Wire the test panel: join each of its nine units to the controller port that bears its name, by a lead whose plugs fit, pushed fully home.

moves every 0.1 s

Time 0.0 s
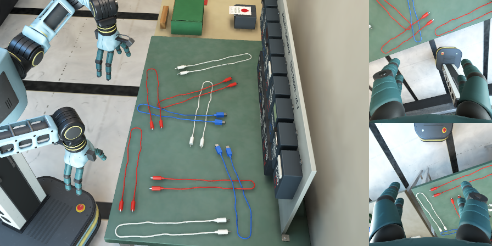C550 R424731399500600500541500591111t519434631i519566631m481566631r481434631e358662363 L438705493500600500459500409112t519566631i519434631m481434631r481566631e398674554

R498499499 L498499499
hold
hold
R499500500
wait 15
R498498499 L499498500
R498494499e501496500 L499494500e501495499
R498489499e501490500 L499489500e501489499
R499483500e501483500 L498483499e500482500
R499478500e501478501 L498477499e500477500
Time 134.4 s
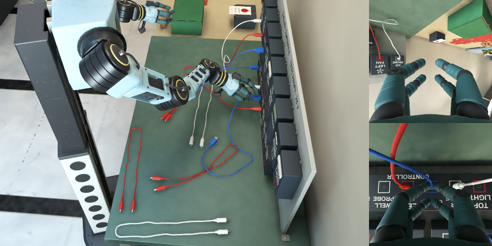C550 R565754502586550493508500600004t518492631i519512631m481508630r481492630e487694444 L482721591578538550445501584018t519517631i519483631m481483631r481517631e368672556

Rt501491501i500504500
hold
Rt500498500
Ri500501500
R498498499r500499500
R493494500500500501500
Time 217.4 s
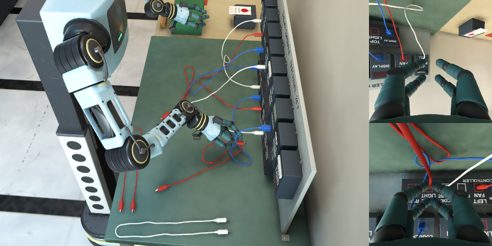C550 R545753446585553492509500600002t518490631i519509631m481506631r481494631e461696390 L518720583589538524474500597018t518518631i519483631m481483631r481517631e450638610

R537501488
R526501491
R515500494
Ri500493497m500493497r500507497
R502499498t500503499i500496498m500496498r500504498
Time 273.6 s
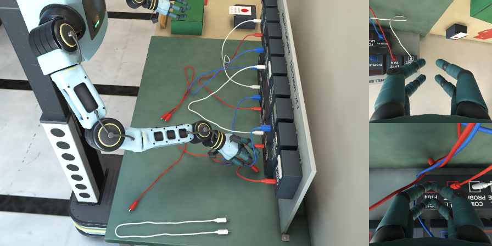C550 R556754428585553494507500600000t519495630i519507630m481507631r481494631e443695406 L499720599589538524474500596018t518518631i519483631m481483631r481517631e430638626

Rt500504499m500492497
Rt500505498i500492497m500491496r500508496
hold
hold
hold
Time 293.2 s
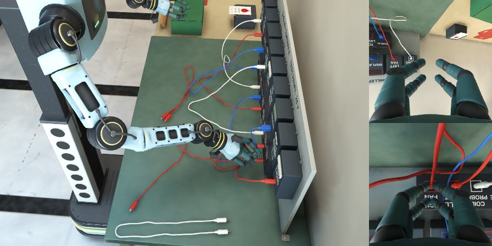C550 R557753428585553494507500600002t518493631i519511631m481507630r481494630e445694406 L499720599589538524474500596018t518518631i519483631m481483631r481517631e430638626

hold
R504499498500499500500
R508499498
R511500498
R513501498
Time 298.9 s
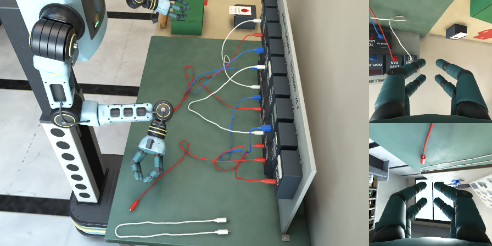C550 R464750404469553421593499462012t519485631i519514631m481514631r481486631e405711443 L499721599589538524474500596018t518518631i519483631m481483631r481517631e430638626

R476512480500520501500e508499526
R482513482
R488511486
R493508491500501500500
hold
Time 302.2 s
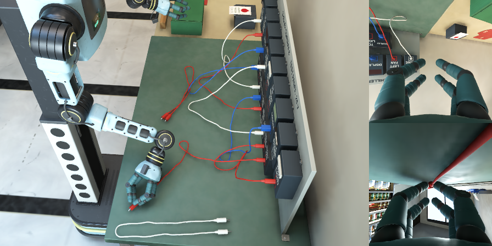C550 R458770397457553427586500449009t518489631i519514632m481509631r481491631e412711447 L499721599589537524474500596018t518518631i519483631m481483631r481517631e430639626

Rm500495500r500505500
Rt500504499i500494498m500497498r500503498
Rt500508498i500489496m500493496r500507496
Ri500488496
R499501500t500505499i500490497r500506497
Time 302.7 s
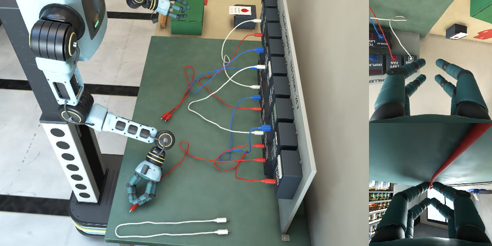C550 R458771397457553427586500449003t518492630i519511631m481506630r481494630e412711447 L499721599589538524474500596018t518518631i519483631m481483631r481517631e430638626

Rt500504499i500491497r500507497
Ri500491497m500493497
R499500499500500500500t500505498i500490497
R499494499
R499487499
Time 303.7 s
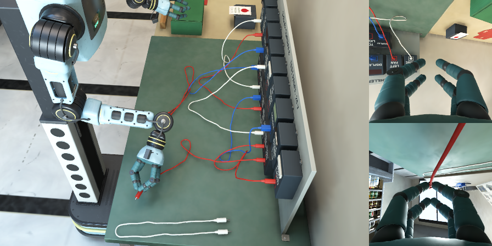C550 R465755402470554421594500465003t518491631i519510631m481507630r481494630e407710449 L499720599589537524474500596018t518518631i519483631m481483631r481517631e430638626

R543472537499468500500t500505499i500492497m500494498r500506498
R544476538499466500500t500505498m500493497r500507497
R544478538499466500500t500506498i500491496m500492497r500508497
R545478539500465500500i500490496
R545478539500465500500
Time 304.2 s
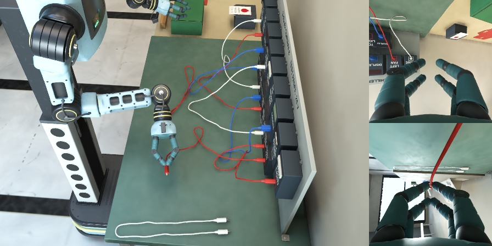C550 R485744419512553416599500514002t518492631i519510631m481506631r481494631e404710448 L499720599589538524474500596018t518518631i519483631m481483631r481517631e430638626

R546478539500465500500
R546477539500465500500
R546477538500465499500
R545478539500465499500
R545477538500465499500
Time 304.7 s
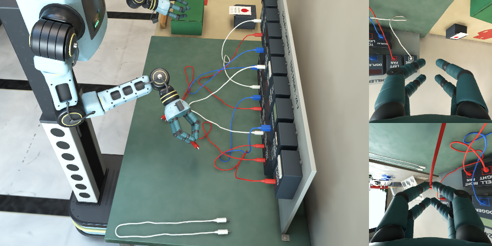C550 R506735436552553433579500561002t518491631i519510631m481506631r481494631e407711444 L499721599589538524474500596018t518518631i519483631m481483631r481517631e430638626

R545478539500465500500
R546477538500465499500
R546477539500464499500e526500480
R547477538500464499500e531499479
R548477538500465500500e537497479
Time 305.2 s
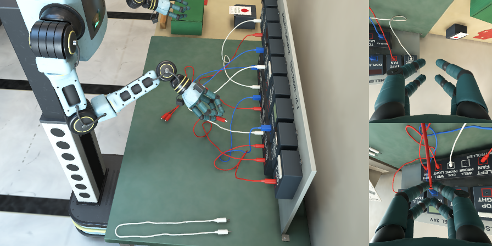C550 R528725454578553467539500592002t518491631i519510631m481506631r481494631e417711437 L499721599589538524474500596018t518518631i519483631m481483631r481517631e430638626

R551481533501468500500
R553485527501473499500
R552492517501481499500
R547498507
R537501501500495500500
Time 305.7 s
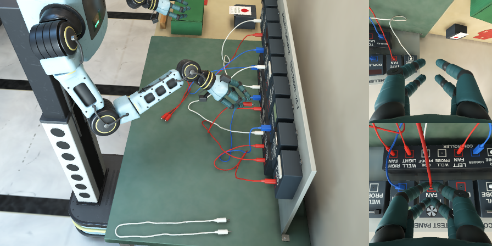C550 R550721464584553492509500600002t518491631i519510631m481506631r481494631e435708433 L499721599589538524474500596018t518518631i519483631m481483631r481517631e430638626

R527502498
R516502498
R508501498
Rt500504498i500493497m500495497r500505497
Rt500503499i500494498m500496498r500504498
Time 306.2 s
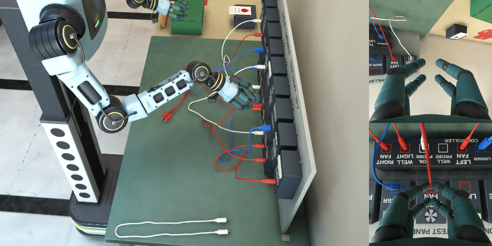C550 R556722463584553493508500600002t518491631i519510631m481506631r481494631e441706434 L499721599589538524474500596018t518518631i519483631m481483631r481517631e430638626

hold
hold
hold
R503500499
R506500499501500500500
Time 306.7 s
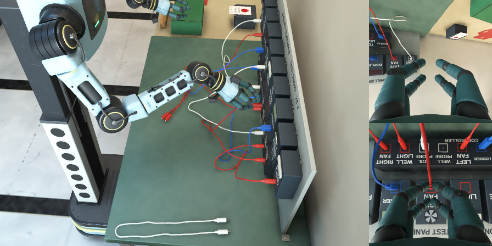C550 R557722463584553493508500600003t518491631i519510631m481506631r481494631e442705434 L499720599589538524474500596018t518518631i519483631m481483631r481517631e430638626

R509500498501500501500
R509500498
R508500498
R507500498
hold
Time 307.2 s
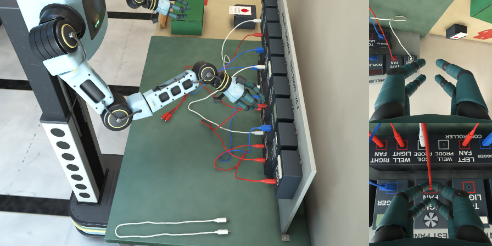C550 R561723463584554494508499600002t518491631i519510631m481506631r481494631e445704435 L499721599589538524474500596018t518518631i519483631m481483631r481517631e430638626

hold
hold
R501499499t500504498m500495498r500505498
Rt500505498i500493497m500494498r500506498
Ri500492497m500493497r500507497
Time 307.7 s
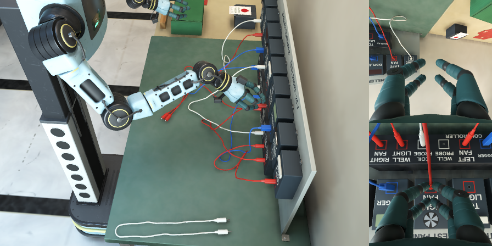C550 R561723463584554494508499600002t518492631i519510631m481506631r481494631e446704435 L499720599589537524474500596018t518518631i519483631m481483631r481517631e430638626

R503497499500500499500
R506496498499500498500i500493497m500494497r500506497
R510497498m500495498r500505498
R512499498t500504499
R514501498i500494498
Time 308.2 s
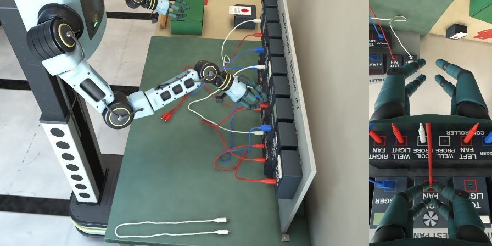C550 R563722463584553493508500600002t519492631i519510631m481506631r481494631e447703435 L498720599590537524474500596018t518518631i519483631m481483631r481517631e430638626

R515502497
Rr500504498
R511502498m500496498
R511502498t499503499
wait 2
R506502498t499505499i500493498m500494498r500506498
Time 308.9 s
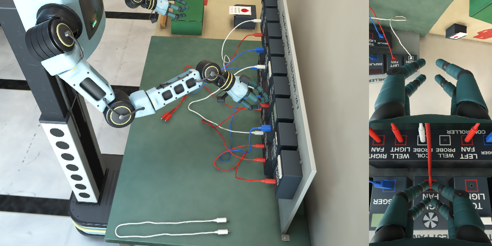C550 R563722463584554493508500600001t519491631i519509630m481507631r481494631e449702436 L497720599590537524474500596018t518518631i519483631m481483631r481517631e430639626

R502501498m500493497
R498501499t499505498r500507497
R496501499i500492497
hold
hold
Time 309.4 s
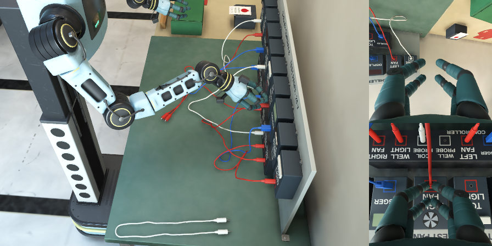C550 R563722463584553493508500600002t519491631i519510631m481506631r481494631e447703435 L499721599589538524474500596018t518518631i519483631m481483631r481517631e430638626

hold
Rt500504499i500494498m500495498r500505498
Rt500501499i500498499m500498499r500502499
R498500499t500499500i500501500m500501500r500499500
Rt500497500i500503500m500503500r500497500
R498500499t500495500i500505500m500505500r500495500
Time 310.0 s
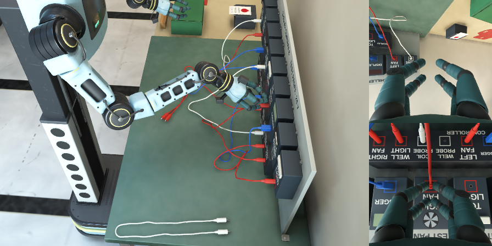C550 R562722463585553493508500600005t518490631i519511631m481508631r481493631e447703435 L499721599589538524474500596018t518518631i519483631m481483631r481517631e430638626

Rt500496500i500504500
Rt500498500i500502500m500505500r500495500
hold
R498498499r500497500
R493495500t500499500
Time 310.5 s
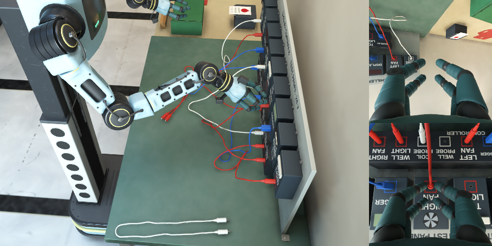C550 R562722463585553493508500600012t518486631i519515631m481513631r481487631e446703435 L499721599589538524474500596018t518518631i519483631m481483631r481517631e430638626

R485490500
R474482501501501500500
R465477498
R459480484500500499500
R457487467500499499500
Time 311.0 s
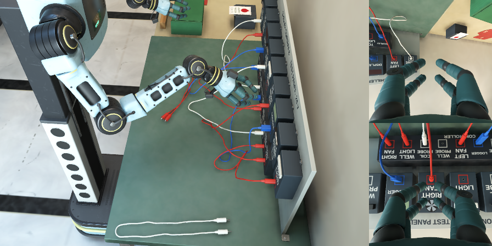C550 R551715462585553493508500600013t518485631i519515631m481514631r481486631e439706431 L499721599589538524474500596018t518518631i519483631m481483631r481517631e430638626

R462498449500498500500e459504459
R467506438500497500500
R472512433500497500500
R473514432
R474514433500498500500
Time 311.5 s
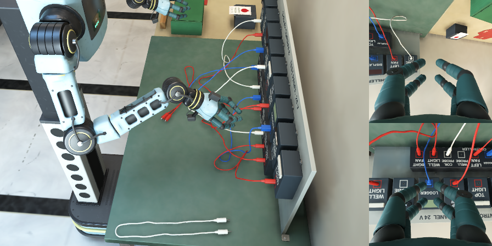C550 R537718437585553497504499600013t518485631i519515631m481514631r481486631e421705411 L499720599589537524474500597018t518518631i519483631m481483631r481517631e430638626

R474513433500497500500
R474513433e462467455
R474513432500497500500e465463459
R474515433e469459463
R475518434499498500500e475456466
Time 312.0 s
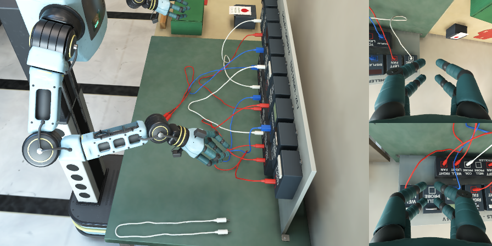C550 R525724408585553501500499600013t518485631i519515631m481514631r481486631e404690391 L499720599589537524474500597018t518518631i519483631m481483631r481517631e430638626

R476526438499498500500e483460472
R478536444499498500500
R483546454500498500500
R488552463
R496550473
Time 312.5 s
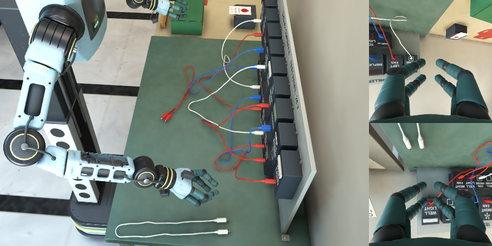C550 R517741385585552503496499600013t518485631i519515631m481514631r481486631e402677382 L499720598589537524474500597018t518518631i519483631m481483631r481517631e430638626

R504544482
R510532491
R513520497
R510510500
R505504501
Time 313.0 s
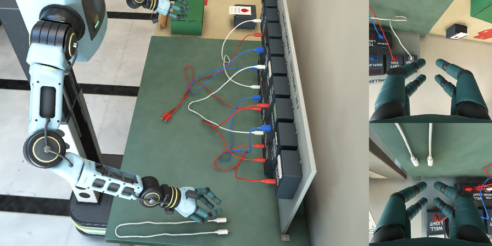C550 R521755380585553503497499600013t518485631i519515631m481514631r481486631e412681383 L499720598589538524474500596018t518518631i519483631m481483631r481517631e430638626

hold
hold
hold
hold
hold
hold
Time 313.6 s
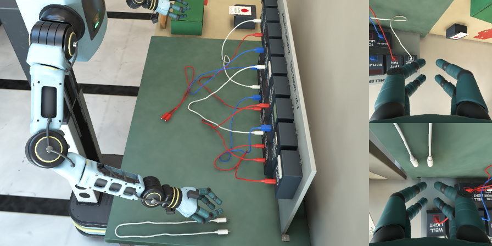C550 R521755381585553503497500600013t518485631i519515631m481514631r481486631e412681383 L499720598589538524474500596018t518518631i519483631m481483631r481517631e430638626

hold
R499499501
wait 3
R501508500
R503517500500499500500
R505525500
R506528500
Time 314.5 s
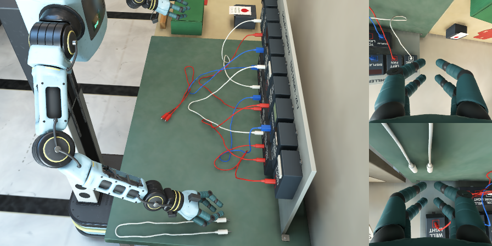C550 R523761381585553504496499600013t518485631i519515631m481514631r481486631e416683385 L499720598589538524474500596018t518518631i519483631m481483631r481517631e430638626

R505527501499500500500
R503524501
R501518501
R500513500500500500500
R500508500
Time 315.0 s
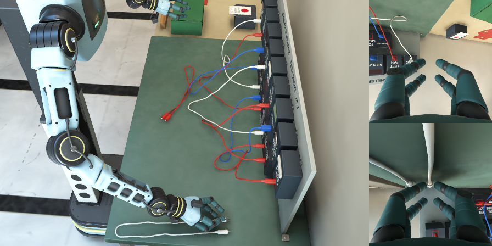C550 R524770381585552504495500600013t518485631i519515631m481514631r481486631e423688389 L499720598589538524474500596018t518518631i519483631m481483631r481517631e430638626

hold
hold
hold
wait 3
R499501500t500504500i500495500m500496500r500504500
hold
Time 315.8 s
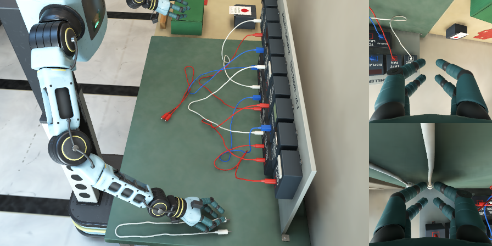C550 R524771381585552504496500600010t518487631i519513631m481513631r481487631e424689390 L499720599589537524474500596018t518518631i519483631m481483631r481517631e430638626

R499502500t500504500m500496500r500504500
R499502499t500505500i500494500m500496500r500505500
Rm500496500
R499501498t500499500i500499499m500496500r500505500
Rt500499500i500499499m500496500r500504500
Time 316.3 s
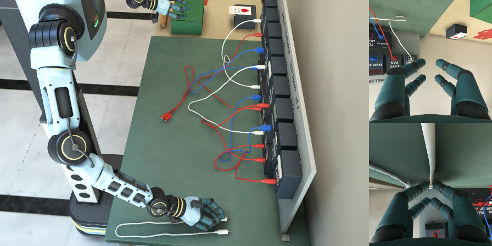C550 R524770381585552504495500600006t518490631i519512632m481507631r481493631e424689390 L498721599589537524474500596018t518518631i519483631m481483631r481517631e430638626

Rt500504498i500493497m500497498r500503498
Rt500508497i500487495m500492496r500508496
hold
hold
R499500499500500500500
hold
